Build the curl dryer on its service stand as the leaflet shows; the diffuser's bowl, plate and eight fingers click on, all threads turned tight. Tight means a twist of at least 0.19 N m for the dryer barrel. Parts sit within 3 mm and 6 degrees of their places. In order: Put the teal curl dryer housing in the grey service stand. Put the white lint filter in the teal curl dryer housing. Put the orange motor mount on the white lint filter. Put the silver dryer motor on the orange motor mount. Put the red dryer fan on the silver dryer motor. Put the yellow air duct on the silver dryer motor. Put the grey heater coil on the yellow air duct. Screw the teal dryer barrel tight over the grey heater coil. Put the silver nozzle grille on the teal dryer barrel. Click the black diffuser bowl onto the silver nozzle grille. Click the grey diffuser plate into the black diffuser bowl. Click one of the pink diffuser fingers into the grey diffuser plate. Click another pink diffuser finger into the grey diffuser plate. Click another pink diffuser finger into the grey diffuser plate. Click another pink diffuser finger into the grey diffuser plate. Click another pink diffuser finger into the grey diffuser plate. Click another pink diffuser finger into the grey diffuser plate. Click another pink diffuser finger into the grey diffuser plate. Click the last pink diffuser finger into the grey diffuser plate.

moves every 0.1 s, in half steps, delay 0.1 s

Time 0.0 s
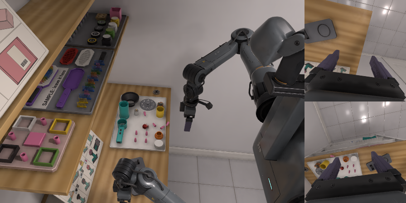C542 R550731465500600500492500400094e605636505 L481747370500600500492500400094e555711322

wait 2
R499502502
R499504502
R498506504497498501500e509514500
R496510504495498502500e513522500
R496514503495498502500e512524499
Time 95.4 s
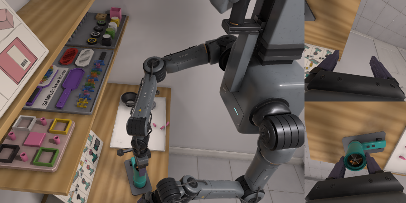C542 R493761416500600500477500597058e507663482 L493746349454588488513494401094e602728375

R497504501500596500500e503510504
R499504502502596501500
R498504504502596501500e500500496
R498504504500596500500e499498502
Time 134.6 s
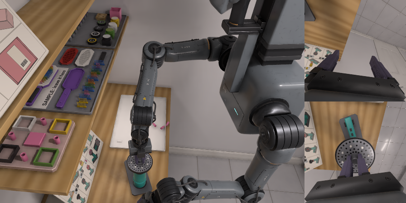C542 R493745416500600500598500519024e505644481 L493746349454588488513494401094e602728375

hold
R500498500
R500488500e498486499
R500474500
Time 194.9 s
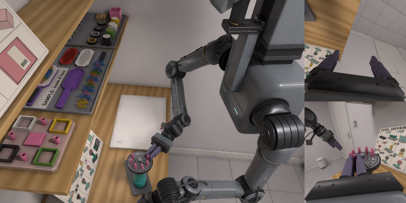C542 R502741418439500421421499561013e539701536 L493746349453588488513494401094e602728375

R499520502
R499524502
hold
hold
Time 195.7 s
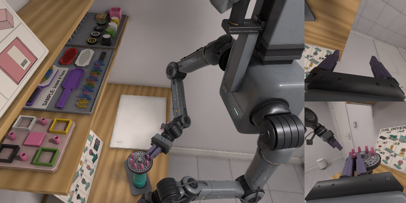C542 R502741418439498421421499561013e539702535 L493746349454588488513494401094e602728375

R499492502
hold
hold
hold
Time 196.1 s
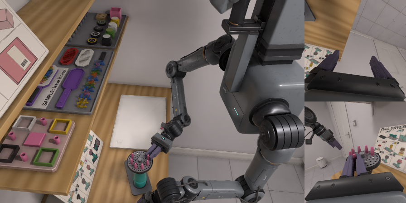C542 R502741419439501421421499561013e539701536 L493746349454588488513494401094e602728375

R500496500499500502500
hold
hold
R498504499499500502510
R498508499
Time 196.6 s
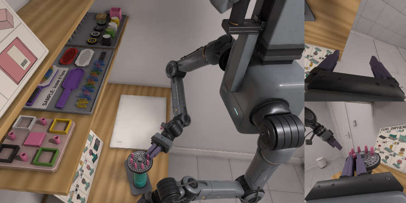C542 R502740418439500421421499561013e539701536 L493746349453588488513494401094e602728375

hold
hold
hold
R504502502
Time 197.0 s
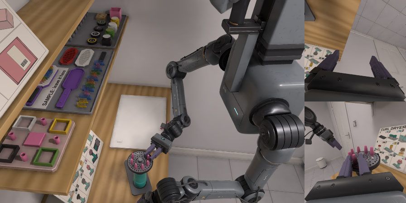C542 R501741418439500421421499561023e539701536 L493746349453588488513494401094e602728375

R509498509
R514492521501500498500
R513478536509500491500
R512470551521500484500e492438565
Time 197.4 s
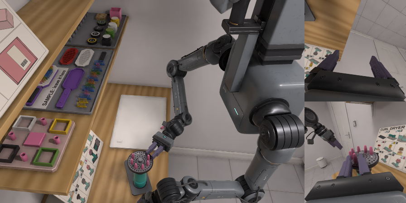C542 R504740421439502421421500561023e540701538 L493746349454588488513494401094e602728375

R514502574536500473500e495420580
R519544592546500462500e507412584
R522564603549500460500e513412576
R521566605551500461500
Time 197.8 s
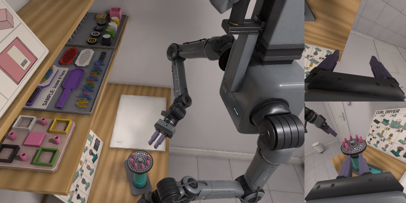C542 R508743439443537427421500561023e540685555 L493746349454588489513494401094e602728375

R523568606552500459500
R524566608552500459500
R523566610552500459500
R523564610549500460500e479458498
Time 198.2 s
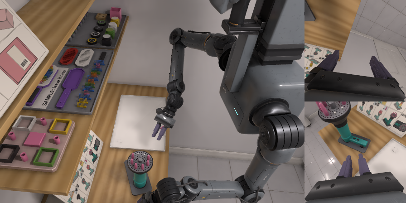C542 R513758462461576449421500561023e543668566 L493746349453588489513494401094e602728375

R521564611547502463500e470472487
R521566609544502466500e470488480
R523568606539500471500e474500480
R521568600534500472500e477508479
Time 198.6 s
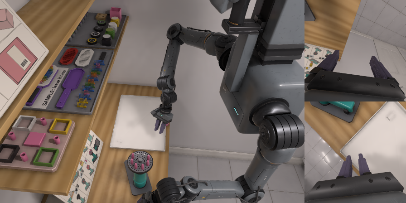C542 R518772486483596478421500562023e539662565 L493746349453588488513494401094e602728375

R518564589527502478500e482512482
R516556575522502482500
R513540554517500488500
R507522530510500494500
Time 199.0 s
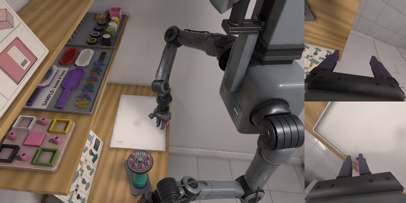C542 R522785505498600498422500562023e535664562 L493746349454588488513494401094e602728375

R502510514504500497500
R500504504
hold
hold
hold
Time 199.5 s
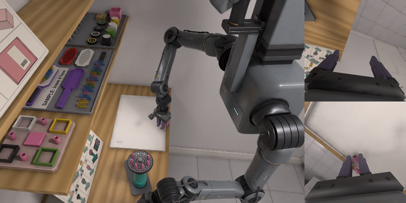C542 R522787508500600500422500562023e535665561 L493746349453588488513494401094e602728375

R499512502
R498524504
R498528504
R499524502
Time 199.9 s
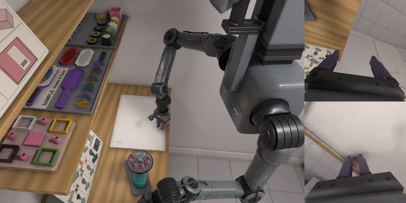C542 R522790508500600500422500562023e534666560 L493746349454588488513494401094e602728375

R500514500
R500506500
hold
hold
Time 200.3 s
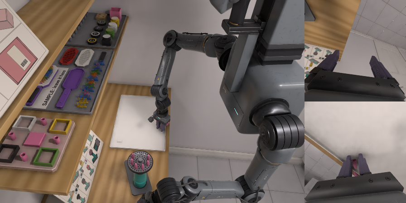C542 R522793508500600500422500562023e534668559 L493746349454588488513494401094e602728375

hold
R500498500500500500477
hold
hold
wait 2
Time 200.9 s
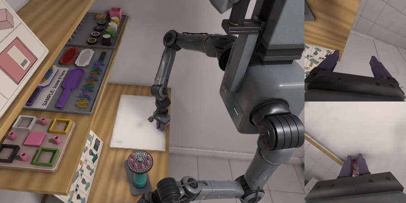C542 R522793508500600500422500562014e534668559 L493746349453588488513494401094e602728375

hold
R500494500
R500484500
R498466499500510500500
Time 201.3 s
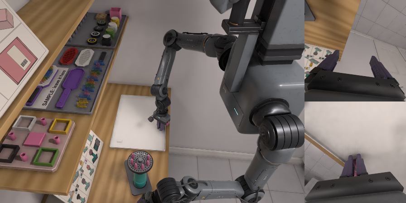C542 R522792508500600500422500562013e534668559 L493746349454588488513494401094e602728375

R496450498500528500500
R495456497501546498500
R493480496501562498500
R492498494500570500500
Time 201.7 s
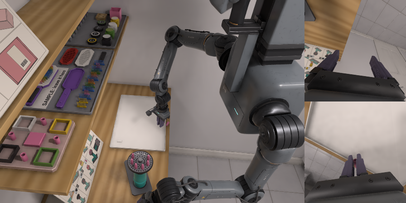C542 R521783508500600500441500580013e536664562 L493746349453588489513494401094e602728375

R492506494500572500500e498510495
R489506495500572500500e495508493
R490506493500572500500e498510495
R494506495500572500500e502512496
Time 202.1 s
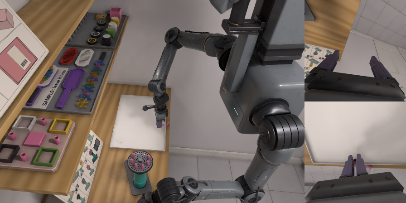C542 R519784507500600500492500600013e536666562 L493746349454588488513494401094e602728375

R491506496500572500500e502512496
R491506496500572500500e500512496
R490506493500572500500
R492506494500572500500
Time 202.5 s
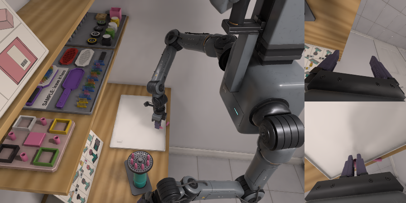C542 R517785505500600500546500589013e536668561 L493746349454588488513494401094e602728375

R491506496500572500500
R491506496502572501500
R490506493502572501500
R492506494500574500500e498508495
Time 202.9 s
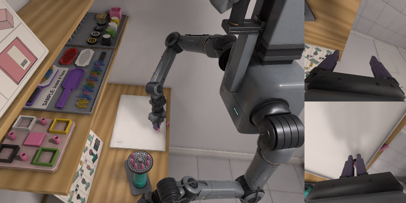C542 R515787504500600500586500551013e537672560 L493746349453588488513494401094e602728375

R491506496500574500500
R491504496500572500500
R491506496500572500500
R491506496500570500500
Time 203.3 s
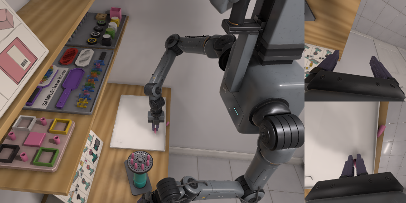C542 R513788503500600500600500498013e537674559 L493746349453588488513494401094e602728375

R492504494500564500500
R496504496500552500500
R496504498500536500500
R496502498500520500500
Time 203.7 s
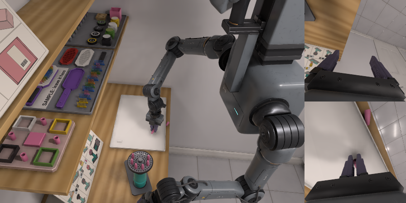C542 R512789502500600500589500455013e538677558 L493746349454588488513494401094e602728375

hold
hold
hold
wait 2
R502506501500502500500
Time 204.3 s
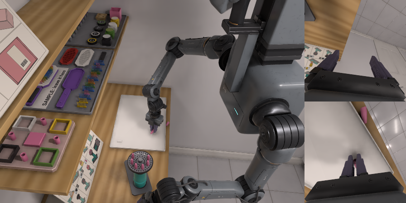C542 R511789502500600500587500450013e538678558 L493746349453588488513494401094e602728375

R502514501
R502518501
R500518500
hold
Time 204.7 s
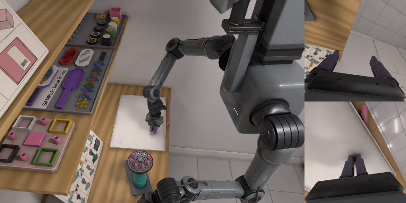C542 R512792502500600500586500449013e538679557 L493746349453588488513494401094e602728375

hold
hold
R500502500500500500511
hold
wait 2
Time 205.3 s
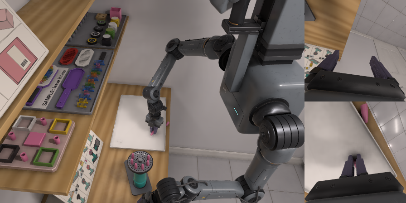C542 R512793502500600500586500449014e538680557 L493746349453588488513494401094e602728375

hold
hold
R500496500
R500486500e497488505
R500472500500498500500e496480509
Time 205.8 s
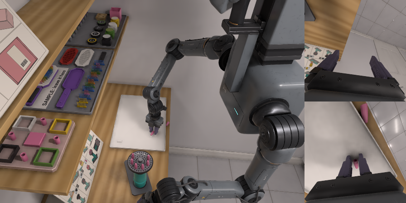C542 R512793502500600500586500449024e538680557 L493746349454588488513494401094e602728375

R500450500500484500500
R498436499500466500500
R497456496503446499500
R497484496504432497500
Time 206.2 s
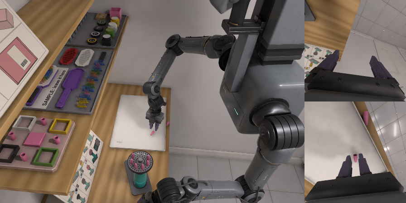C542 R511783502500600500592500461024e538674559 L493746349453588489513494401094e602728375

R500498496502424496500
R499500497502422496500
R497500496502424496500e481490488
R496500496502424496500
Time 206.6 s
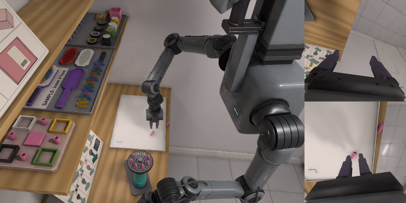C542 R511781501502600502599498516024e535672558 L493746349453588488513494401094e602728375

R496500498502424496500
R499502497500424496500
R499502497500422496500
R497500496500422496500
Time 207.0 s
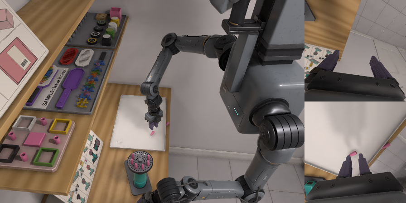C542 R511781500503600504573495568024e531671555 L493746349454588488513494401094e602728375

R497500496501424494500e480488486
R497500496501424494500
R497500496501424494500
R499500497499424493500
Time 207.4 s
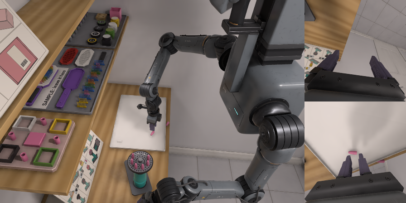C542 R510781500504600506523493597024e527669552 L493746349453588488513494401094e602728375

R497500496499424493500
R497500496499424493500
R499502497498422490500e480486481
R499504497498424490500
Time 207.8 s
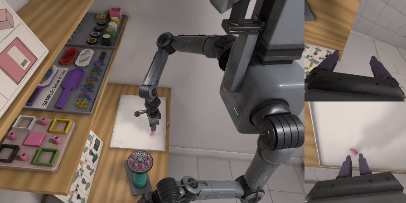C542 R510781499505600509464494593024e524667549 L493746349453588488513494401094e602728375

R497508496499428493500
R499516497499436493500
R498522499498454495500
R498522499499474497500
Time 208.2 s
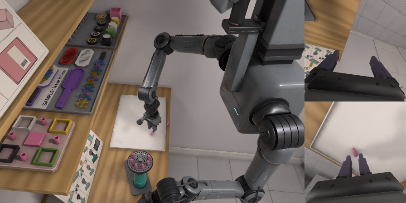C542 R509783498506599511421498561024e521666545 L493746349454588488513494401094e602728375

R500514500
R501504498500498500500
hold
hold
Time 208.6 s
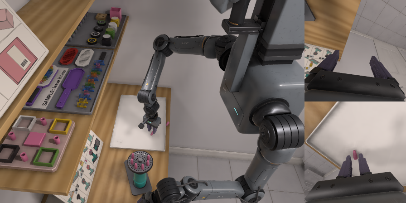C542 R509786498506599511414499551024e520667543 L493746349454588488513494401094e602728375

hold
R498512499498504499500
R498524499498506499500
R500528500500504500500
R500524500500502500500
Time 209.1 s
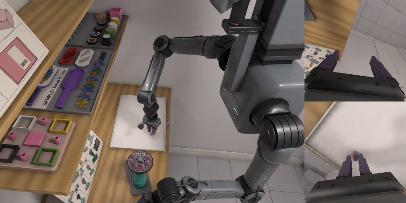C542 R509789498507599510415500553024e520669543 L493746349453588488513494401094e602728375

R500516500
hold
hold
hold
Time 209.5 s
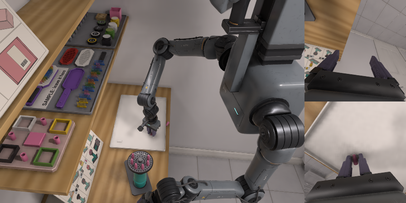C542 R509792498507599510416500554024e520671541 L493746349454588488513494401094e602728375

R500500500500500500476
hold
hold
hold
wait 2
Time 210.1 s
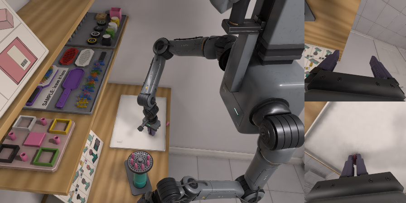C542 R509792498507599510416500554013e520671541 L493746349453588488513494401094e602728375

R500492500
R500478500
R498458490493500501500
R494434472482496500500
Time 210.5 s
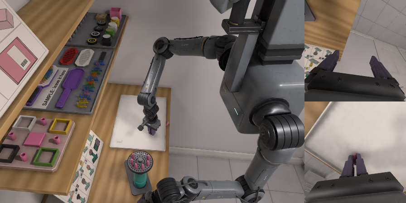C542 R509790498507599510416500554013e520670542 L493746349454588488513494401094e602728375

R486424448467490504500
R477424417447486507500e531462554
R475428398436482508500
R472428390431482512500
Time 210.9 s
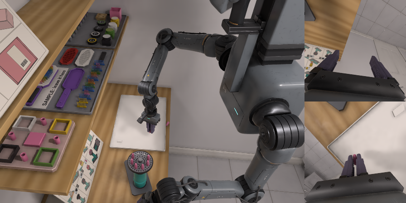C542 R506775486504599486412510547013e525661552 L493746349453588489513494401094e602728375

R472426390429484516500
R471424392428484518500
R471422394429486521500
R471420394428488522500
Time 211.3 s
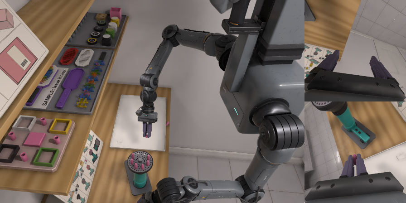C542 R500758462499579439405519526013e532662560 L493746349453588489513494401094e602728375

R471420396430490523500
R473420397429492525500
R473432402431494526500e488568453
R474456409434498525500e486584435
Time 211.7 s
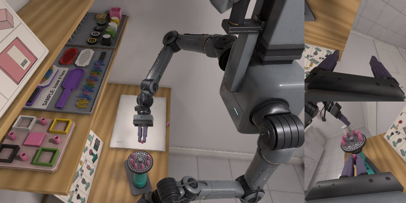C542 R494740439496537407401512509013e533671557 L493746349453588488513494401094e602728375

R481486430450500520500
R493514465472502511500
R498522490
R499512497497500501500
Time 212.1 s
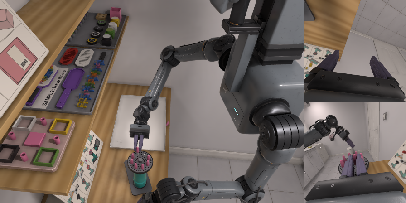C542 R490736425494501400400500506013e531686545 L493746349454588488513494401094e602728375

hold
hold
hold
hold
R502508501
